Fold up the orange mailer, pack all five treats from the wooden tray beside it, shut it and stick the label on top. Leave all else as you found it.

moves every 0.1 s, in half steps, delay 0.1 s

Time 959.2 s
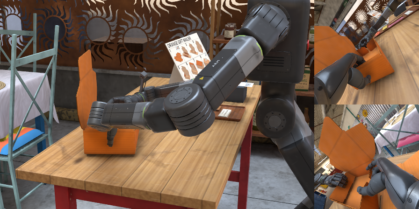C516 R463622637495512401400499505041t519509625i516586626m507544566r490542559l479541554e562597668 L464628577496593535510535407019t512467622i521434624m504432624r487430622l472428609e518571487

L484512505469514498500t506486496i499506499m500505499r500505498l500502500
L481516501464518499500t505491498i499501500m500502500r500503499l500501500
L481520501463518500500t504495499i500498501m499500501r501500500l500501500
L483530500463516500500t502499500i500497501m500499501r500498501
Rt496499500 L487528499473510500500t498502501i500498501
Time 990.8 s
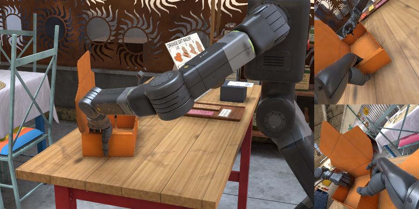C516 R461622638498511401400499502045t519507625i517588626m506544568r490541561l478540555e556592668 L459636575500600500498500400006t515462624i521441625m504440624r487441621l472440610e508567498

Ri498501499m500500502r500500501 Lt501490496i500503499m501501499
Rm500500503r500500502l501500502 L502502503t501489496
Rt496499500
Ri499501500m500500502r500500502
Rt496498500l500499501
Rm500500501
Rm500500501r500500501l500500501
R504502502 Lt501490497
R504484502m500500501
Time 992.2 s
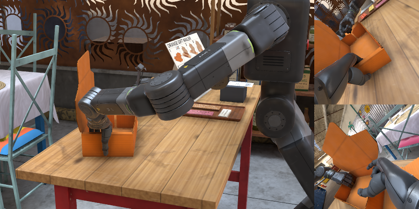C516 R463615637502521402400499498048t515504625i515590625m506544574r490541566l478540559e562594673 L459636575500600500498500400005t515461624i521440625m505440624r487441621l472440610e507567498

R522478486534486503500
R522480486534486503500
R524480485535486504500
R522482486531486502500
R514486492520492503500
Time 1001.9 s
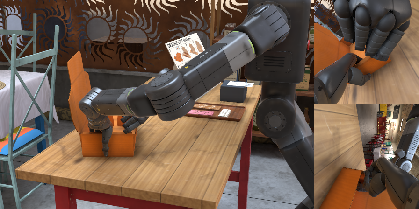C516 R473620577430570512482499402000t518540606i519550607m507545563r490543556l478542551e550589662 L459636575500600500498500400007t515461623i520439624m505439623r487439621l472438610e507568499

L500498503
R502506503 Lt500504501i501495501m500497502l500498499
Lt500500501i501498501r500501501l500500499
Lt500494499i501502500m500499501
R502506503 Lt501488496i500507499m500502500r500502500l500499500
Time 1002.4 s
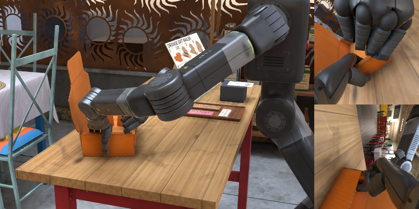C516 R473620577430571512482499402000t518540606i519550607m507545563r490543556l478542551e550589662 L459636575500600500498500400012t515463624i521437625m504436625r487438622l472437609e507568499

Lt501490496i500505498m500502499r500503499l500501500
Lt500494498i500502500m500502500l500502500
Lt500499500i500500501m500500501r500501500
R502508503 L502496503t500500501
L503496500t500501500i500499500m500499500
Lm500499500
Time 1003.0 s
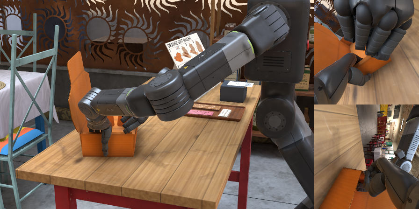C516 R473620577430571512482499402000t518540606i519550607m507545563r490543556l478542551e550589662 L459636575500600500498500400009t515462624i521439625m504438625r487439622l473439609e507568499

L502498499t500499500m500501500l500502500
L502498499m500501500
hold
L502498499t500500501l500499500
Lt500501500
Lt500505500r500498500l500496500
Lt500506500l500496500
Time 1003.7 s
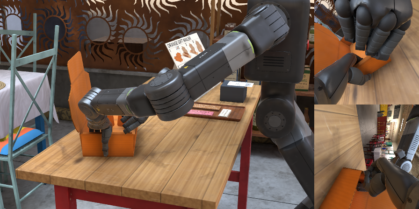C516 R473620577430571512482499402000t518540606i519550607m507545563r490543556l478542551e550589662 L459636575500600500498500400010t515463624i521438625m504438625r487439622l472439609e507568499

hold
hold
hold
L503498500i500501501
hold
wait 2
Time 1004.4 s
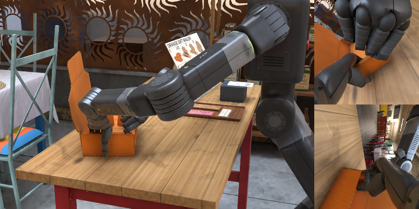C516 R473620577430571512482499402000t518540606i519550607m507545563r490543556l478542551e550589662 L459636575500600500498500400015t515468624i521438626m504438625r487437622l472436609e508568498

R502514506 Li500501499
R502518506 L502498499m499500500
R503524508
R501528509
R503528510 Lm500501500
hold
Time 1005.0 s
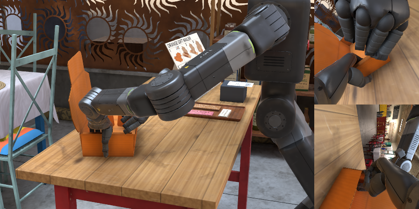C516 R473620577429570511482498402000t518540606i519550607m507545563r490543556l478542551e550589662 L459636575500600500498500400016t515468624i521438626m503437625r487437622l472436609e508568498

R503528508 L499496506m501502500
L500494510
hold
Lm500500499
L500500503m500499500
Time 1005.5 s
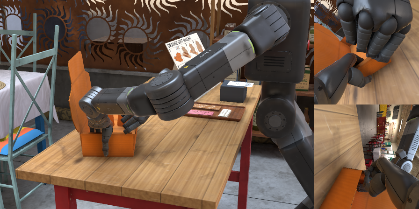C516 R473620578429570511482498402000t518540606i519550607m507545563r490543556l478542551e550589662 L459636576500600500498500400014t515468624i521439625m504439625r487437622l472436609e507567499

hold
Li500499500
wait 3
L500500503
hold
hold
L498498501
hold
R501528509
R503532510
hold
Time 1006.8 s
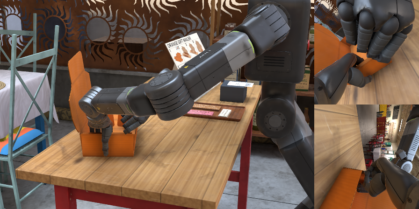C516 R473620578430570511483498402000t518540606i519550607m507545563r490543556l478542551e550589662 L459636576500600500498500400015t515468624i521438625m504438625r487437622l472436609e507568499

R503532510
R503532510
hold
hold
hold
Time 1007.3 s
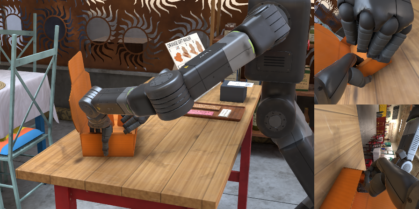C516 R473620578429570511483498402000t518541605i519550606m507545563r490543556l478542551e550589663 L459636576500600500498500400015t515468624i521438625m504438625r487437622l472436609e507568499

R503524508
R504514505
R502508503
R503504500
R503502500
hold
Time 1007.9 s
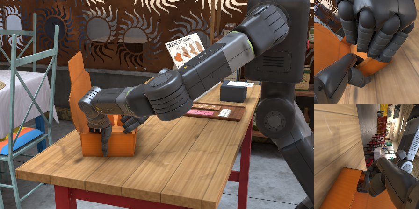C516 R473620577430571512482499402000t518541606i519550607m507545563r490543556l478542551e550589662 L459636576500600500498500400015t515468624i521438625m504438625r487437622l472436609e507568499

hold
R502504503
R502502503
R502496503
R503490500
R503484500
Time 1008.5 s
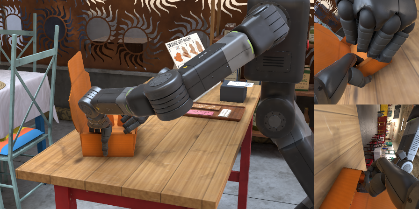C516 R474620578431571512482500402000t518541606i519550607m507545563r490543556l478542551e549589662 L459636576500600500498500400016t515468624i521438625m504438626r487437622l472436609e507568499

R503484500 Li500501500
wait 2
Lm500501499
Lt500499500
Lt500497500m500503500r500502500l500502500
L502500499t501491498i500504499m500502500r500506500l500506500
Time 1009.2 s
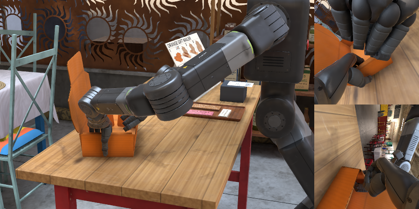C516 R474618578430571513482500402000t518541606i519550607m507545563r490543556l478542551e549588662 L459636576500600500498500400015t515468625i521438625m504438625r487438622l472436609e507568499

Lt501483494i500508497m500504498
L503498498t502480493i500510497m500505498
Lt501488496i500506498m500503499r501505498
Lt501490497i499507498m500503499r501506498l500501500
Lt501492497r501505498
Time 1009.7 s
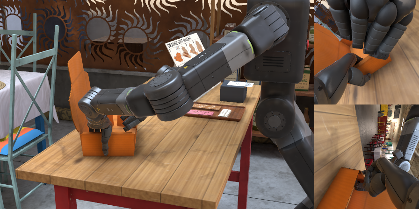C516 R474618577430571513482500402000t518541606i519550607m507545563r490543556l478542551e549588662 L459636576500600500498500400005t516462623i521442624m504441624r487442622l472442609e507568499

Lt500494498i499504499m500502499r500504499
Lt500496499i500502500m500501500r500502499
Lt500497499i500501500m500500501r500503499
L501498502t500498500i500501500r501502499
Lt499500500i501500500m500499500
R501500502 Lt500499500i501500500r500501500
R501506502 Lt500499500i499500500m500500499r499500500
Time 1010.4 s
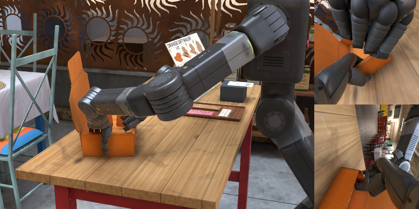C516 R474618578430571513482500402000t518541606i519550607m507545563r490543556l478542551e549588662 L459636576500600500498500400008t515464624i521441625m504441625r488443622l473442609e507568499

R503512500 Lt500500499i499499500m500499500r499499500l500499500
R504514502 L502498499t500501499i499498500m500498500r500498500l500498500
R502512503
hold
R502512503 L502498499
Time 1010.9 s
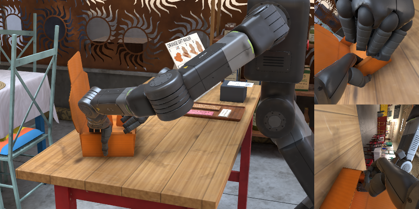C516 R474620577430570512482499402000t518541606i519550607m507545563r490543556l478542551e550589662 L459636575500600500498500400011t515465623i520439625m504439625r487440622l473440609e507568499

R502516506 L502498499
R503522508 Lr500501499
R501526509 L502498499
R501528509 L501498502
L501498504
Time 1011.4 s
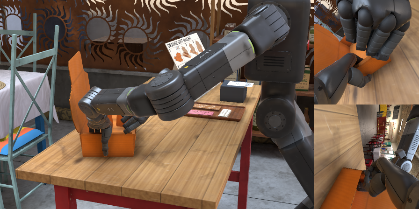C516 R473620578429570511482498402000t518540606i519550607m507545563r490543556l478542551e550589662 L459636575500600500498500400011t515465623i520439625m504439625r487440622l473440609e508568499

L499500506
hold
L500498503i500501500
L500498503
hold
Lt500503501i500497500m500497500r500496500l500496500
R503524508 L500498503t500509501i501492500m500492500r500491500l499489500
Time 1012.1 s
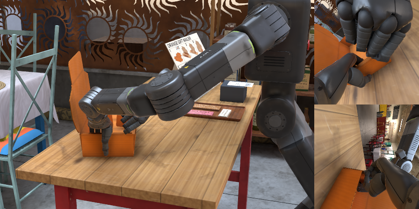C516 R473620578430570511483498402000t518540606i519550607m507545563r490543556l478542551e550589662 L459636576500600500498500400011t515465623i520440625m504439625r487441622l473440609e507568499

R502520506 Lt500509501i501492500r500490500l500489500
R502518506 L500496503
R504514505 L500490503t500503500
L500462503t500502500
L498432501
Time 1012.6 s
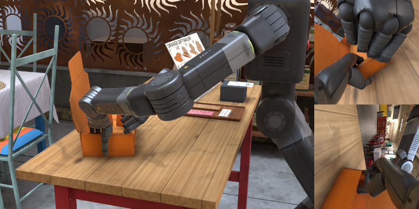C516 R473620578430570512482499402000t518540606i519550607m507545563r490543556l478542551e550589662 L459635576500600500498500400028t515474624i521431625m504431625r487430622l473428609e507567498

L498412501e491460481
L497412500500500503500e491458481
L493420493499498508500
L485430483499496516500
L477438472500494527500
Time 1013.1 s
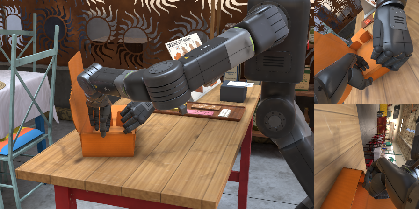C516 R473620578430570512482499402000t518541606i519550607m507545563r490543556l478542551e550589662 L457615575496600499499499400029t515475624i521431625m504431625r487430622l473428609e506558493

L473452466501494532500
L480470475500496524500
hold
hold
hold
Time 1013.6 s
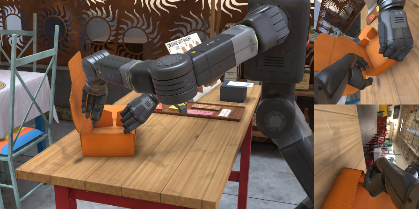C516 R473620578430570512482499402000t518540606i519550607m507545563r490543556l478542551e550589662 L452607569479598499502500400029t515475624i521431625m504431625r487430622l473428609e509554487

Lt500501501i500498501m500501500
Lt500509502i499489502m500508496r501505498l500501500
Lt500521502i497476502m501519479r502521485l503514496
Lt500529500i495470499m502524461r502528467l506530480
Lt500528497i495476496m502515459r502523454l506530462
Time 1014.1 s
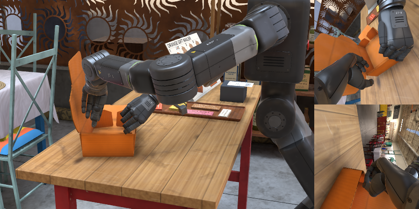C516 R473620578430570512482499402000t518540606i519550607m507545563r490543556l478542551e550589662 L452607570479598499502500400045t515490627i519413628m504446611r489445612l475438607e509554487

Lm501506476r500507464l502516461
Lm500502491r500500480l500504474
Lm500500495r500499493l500499488
Li500499500
L500500503500500503500t500493502i500508502r501500498l501499497
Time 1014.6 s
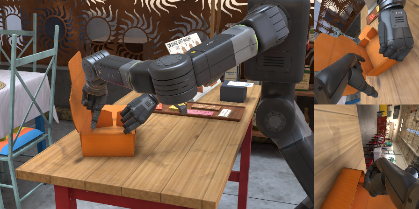C516 R473620578430570512482499402000t518540606i519550607m507545563r490543556l478542551e550589662 L452607570479598499502500400072t515512623i515395624m506457576r489460567l478461562e509554487

L497510510499498516500t500490502i500511502
L496520518498498528500i500509501
L496528522499498536500i500505500
L498532524498498538500t500497500i500504500
L498536521499498536500i500505499
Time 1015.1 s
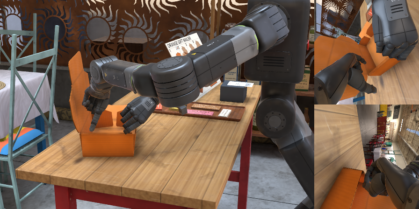C516 R473620578430570512482499402000t518541606i519550607m507545563r490543556l478542551e550589662 L450611573461592498504499400056t515502625i515406625m506456574r490460566l479461560e511557487

L499538518500500530500t500498499i500505497
L499526513500502520500t500498499i500505493
Lt500497499i500504492
Lt500496498i500504492
Lt500493493i500504492
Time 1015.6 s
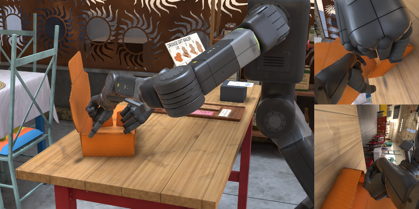C516 R473620578430570512482499402000t518541606i519550607m507545563r490543556l478542551e550589662 L449617576445584498504500400047t515498624i515416618m506456574r490460566l479461560e513562487

Lt500494493i500505493
Lt500496493i501505494
Lt500495492i501505496
Lt500495492i501504498
Lt500495493i500504500
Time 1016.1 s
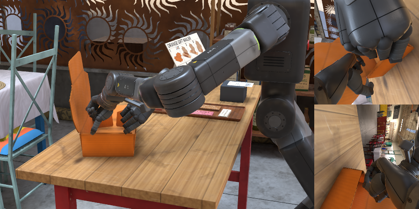C516 R473620578430570512482499402000t518541606i519550607m507545563r490543556l478542551e550589662 L449617576445584498504500400033t516488613i516424608m506456574r490460566l479461560e513562487

Lt500496495i500505500
Lt501497497i501505500
Lt501496499i501505500
Lt501495500i501505500
Lt500495500i500505500
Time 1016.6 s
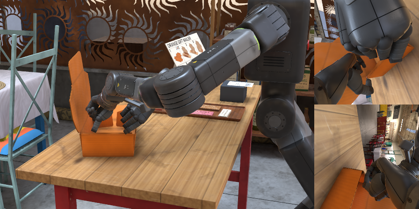C516 R473620578430570512482499402000t518541606i519550607m507545563r490543556l478542551e550589662 L449617576445584498504500400023t516482607i517431608m506456574r490460566l479461560e513562487

Lt500496500i500505500
Li500505500
Lt501496500i501505500
Lt501496500i501505500
Lt501495500i501505500
